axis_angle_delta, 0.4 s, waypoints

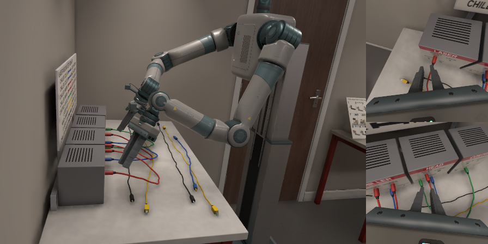R 677 -50 136, 45 -22 -86, -43 -90 0, 21. L 683 335 134, 46 21 -86, 43 -90 1, 21. Base. Camera 754 1286 598, -26 -92 -29, -96 24 11

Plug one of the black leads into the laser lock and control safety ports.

right position: -2.7 -16.8 -0.4; rotation: -0.01 0.01 -1.00 20.5
left position: -1.8 0.9 -0.2; rotation: 0.01 0.01 1.00 19.5
base: 0.0 0.0 0.0
